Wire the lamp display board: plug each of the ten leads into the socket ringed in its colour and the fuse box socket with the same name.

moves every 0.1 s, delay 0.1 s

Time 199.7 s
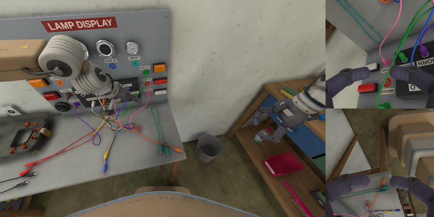C550 R584599308470595504487500401026t500478630i500521630e634522260 L467601344529585544409510539025t500521630i500480631e396529298 E500550

L539509471500534497500
L539512471500534497500
L539515472500534497500
L538518473501534497500
L537520474502533497500
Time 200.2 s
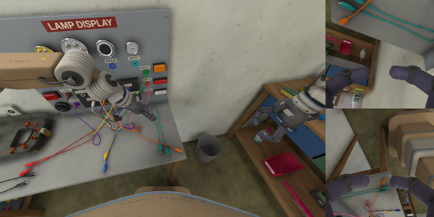C550 R584599308470595504487500401026t500478630i500521630e634522260 L488607329552583518447514584025t500521630i500480631e400535301 E500550

L535522474503533497500
L535526474504533496500e536515509
L533530477505531495500
L531534478505530494500
L528540480505529493500
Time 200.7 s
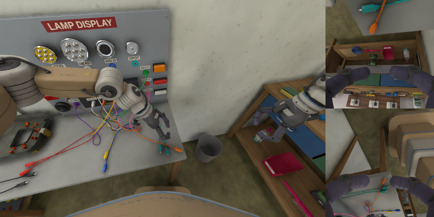C550 R583599308470595504487500401026t500478630i500521630e634522260 L507620316559580489503511599025t500521630i500480631e416543305 E500550

L524543483506526493500
L517541488505518494500
L510534492504511495500
L503519496
L500507498501501499500
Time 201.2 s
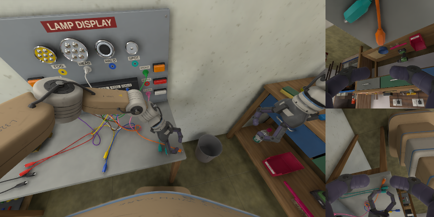C550 R583599308470595504487500401026t500478630i500521630e633522260 L518640308560575472542501591025t500521630i500480631e434557303 E500550

hold
L498498499
hold
hold
hold
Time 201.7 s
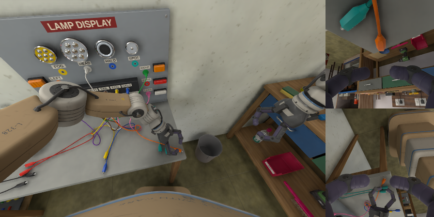C550 R583599308470595504487500401026t500478630i500521630e633522260 L518642308560575472542500591025t500521630i500480631e434558302 E500550

hold
L498509500501498502500
L497519502502497504500
L497523501502497504500
L498519500
L499515499501499501500
L499511499t500493500i500505500
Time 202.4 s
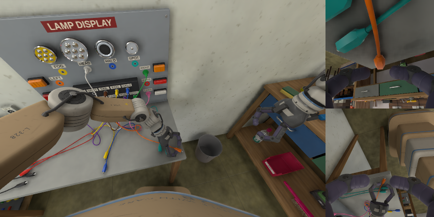C550 R583599308470595504487500401026t500478630i500521630e633522260 L518651309557578475539500592025t500521630i500480631e438563300 E500550

L499507499
L499504499i500505500
Li500505500
Lt500498500
Lt500500499i500504498
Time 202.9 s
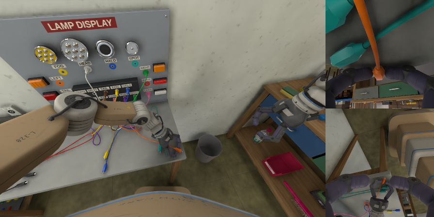C550 R583599308470595504487500401026t500478630i500521630e633522261 L518654309558578476539500592014t500515630i500484630e439565300 E500550

Lt500493495i500515492
Lt500486491i500524484
Lt500485490i500525483
Lt500483490i500525483
Li500524484
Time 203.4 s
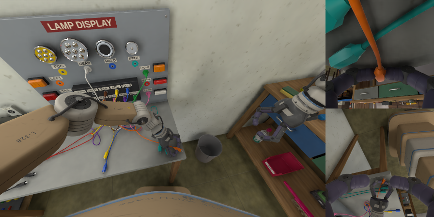C550 R583599308470595504487500401026t500478630i500521630e633522261 L518655309557578476539500592009t500514628i500488628e439565299 E500550

hold
hold
hold
hold
L494487497499499501500
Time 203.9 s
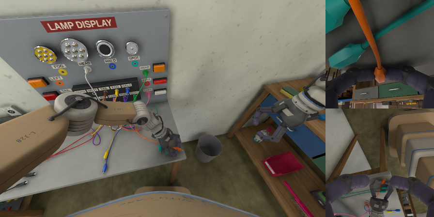C550 R583599308470595504487500401026t500478630i500521630e633522261 L518654309557578476539500592008t500513628i500488628e439565299 E500550

L490472497499497503500
L482458499498493505500
L474453499496490508500
L467450499495488509500e468459510
L464453499494486509500
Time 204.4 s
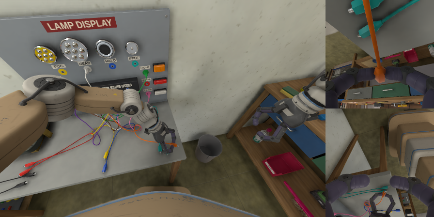C550 R583599308470595504487500401026t500478630i500521630e633522260 L510638309553582479528506596008t500513629i500488628e429554304 E500550

L460457501492485509500
L457458502491484509500
L456462503490483508500
L454463504490482507500
L453466505490482505500t500483488i500524484
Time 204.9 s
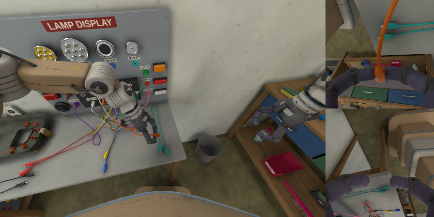C550 R583599308470595504487500401026t500478630i500521630e634522260 L489617310546587482498521598008t500513629i500488628e410537304 E500550

L451468506489481504500
L450470507489480503500
L450472507489480501500
L449475509489479500500e463489476
L448477510490479499500e465491474
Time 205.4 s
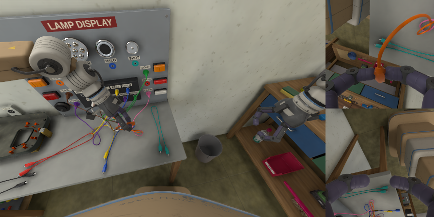C550 R584599308470595504487500401026t500478630i500521630e634522260 L465602315548586483464537586008t500513629i500488628e390529295 E500550

L449480511491479497500e468497473
L447482512492477496500e469498470
L447484514493476495500e472501470
L448486514494477494500
L449488515495476494500
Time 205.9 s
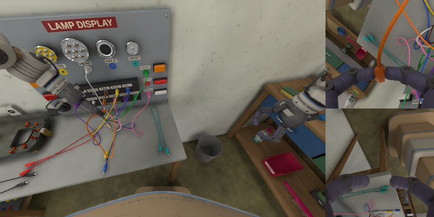C550 R584599308470595504487500401026t500478630i500521630e634522260 L439593322559580493437551559008t500513629i500488628e372528279 E500550

L450491516497476494500
L450494518498475493500
L449496520500474492500t500484489i500522487
L449498521501473492500t500488492i500518491
L450500522502473493500t500491494i500512495
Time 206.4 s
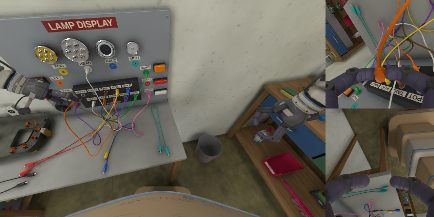C550 R584599308470595504487500401026t500478630i500521630e634522261 L413590332567572518426562526008t500513629i500488629e362532264 E500550

L451502524503472494500t500492494
L453505526505472495500i500512495
L456507529506472495500t500489493i500515493
L459510531506474496500t500487491i500517491
L469509531506479497500t500485490i500520489
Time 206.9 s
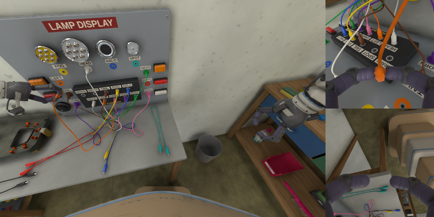C550 R584599308470595504487500401026t500478630i500521630e634522261 L388593347557563553429570494009t500514629i500488629e358537254 E500550

L482507526505486499500t500484488i500522486
L492504516t500482487i500524484
L499500505501497500500
Lt500484489i500522488
L502498499t500488492i500517492
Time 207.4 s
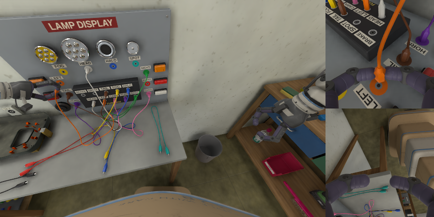C550 R584599308470595504487500401026t500478630i500521630e634522261 L380596356548559565432572485008t500513629i500488629e359540255 E500550

Lt500491494i500512496
hold
Li500512495
hold
L502498498
L503497499
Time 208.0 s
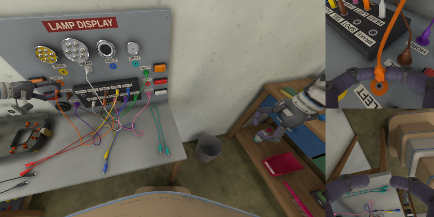C550 R584599308470595504487500401026t500478630i500521630e634522261 L380596357548559565432572485009t500513630i500488630e359540255 E500550

hold
hold
hold
L498497503502498501500
L496495508504495501500
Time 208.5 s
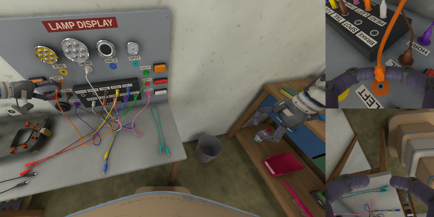C550 R584599308470595504487500401026t500478630i500521630e634522261 L381595357548559565432572485009t500513630i500488630e359540255 E500550

L497496509504496501500
L498497507
L499498506
L499498505
L500499503
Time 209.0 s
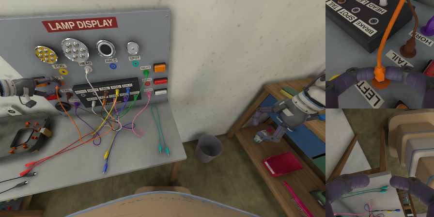C550 R584599308470595504487500401026t500478630i500521630e634522261 L379594362544556570432572486009t500513630i500488630e359540257 E500550

L500498501
L500498501t500489493i500514493
Lt500488492i500517491
L500498502t500486490i500520488
L500498503t500484489i500522487
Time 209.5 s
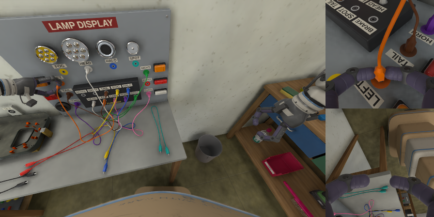C550 R584599308470595504487500401026t500478630i500521630e634522261 L379594363544556570432572485009t500513629i500488630e360541259 E500550

L499497505t500483487i500524485e503496507
L499497507t500481486i500526483
L499496509
L498496510
L498495511
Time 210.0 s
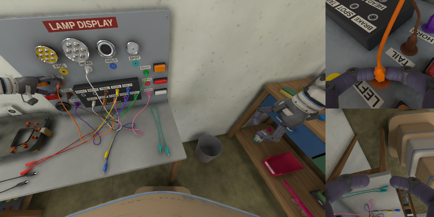C550 R584599308470595504487500401026t500478630i500521630e634522262 L379595365544557569432572485008t500513629i500488629e360540261 E500550

L498495511
L497494511t500482488i500527481
hold
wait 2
L498496505
L500497501
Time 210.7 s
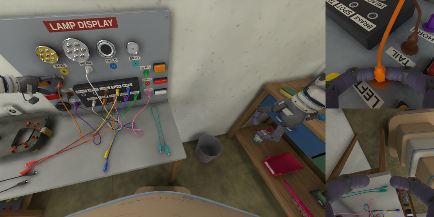C550 R584599309470595504487500401026t500478630i500521630e634522263 L378595366545557569432571485008t500513629i500488629e361540264 E500550

L501498498500500500500
L501499496
hold
hold
hold
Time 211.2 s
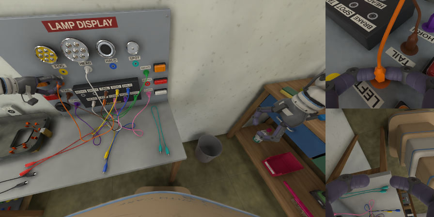C550 R584599308470595504487500401026t500478630i500521630e634522261 L379595364544557570432571485008t500513629i500488629e361540260 E500550

Lt500485490i500523485
Lt500489494i500517491
L501499498t500496498i500507497
L501499499t500501500i500499500
Lt500503499i500498500
L501499500t500505500i500496500
Lt500504500
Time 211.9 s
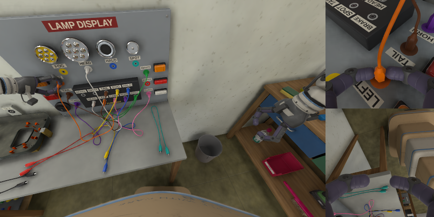C550 R584599308470595504487500401026t500478630i500521630e634522261 L379595364544557569432571485013t500516629i500486630e361540260 E500550

L500497498t500502500
L497494494i500498500
L495490489
L495488482500503502500i500499501
L498489475499508504500t500503501i500496501
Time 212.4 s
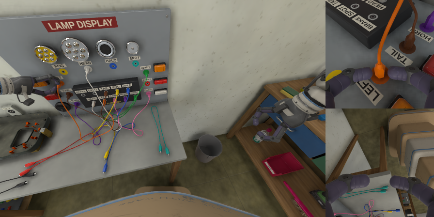C550 R584599308470595504487500401026t500478630i500521630e634522261 L377593362544557569431571485020t500519629i500483630e360539258 E500550

L507494466497518507500
L516499460495526510500
L521503458494531513500i500499500
L525505460495533514500
L527507462496534515500
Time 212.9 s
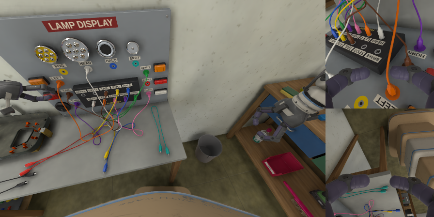C550 R584599308470595504487500401026t500478630i500521630e634522261 L383593343556569546419559510026t500522630i500479631e359535255 E500550

L527507463498534516500
L527507464500534516500
L527506464501534516500e505487510
L527506465503534516500
L525505466505533515500
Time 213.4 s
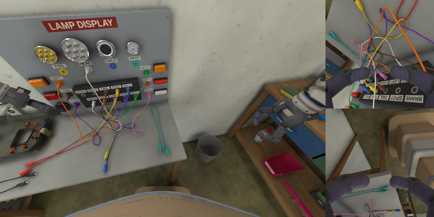C550 R584599308470595504487500401026t500478630i500521630e634522261 L396597324551585514426536556026t500522630i500479631e361530260 E500550

L524504467507533514500
L523503468508533513500
L522501469510532511500
L521500469511531510500
L517498474510527507500
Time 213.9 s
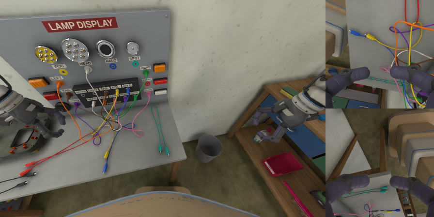C550 R584600308470595504487500401026t500478630i500521630e634522261 L407600308534594503464510593026t500522630i500479631e360528259 E500550

L512498480507521505500
L506498489504511502500
hold
hold
hold
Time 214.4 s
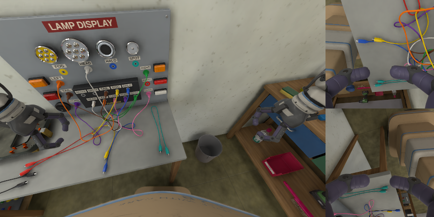C550 R584600308470595504487500401026t500478630i500521630e634522261 L411599302529596504487499599026t500522630i500479631e359528256 E500550

hold
hold
L500499498
L499499498
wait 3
B500502500
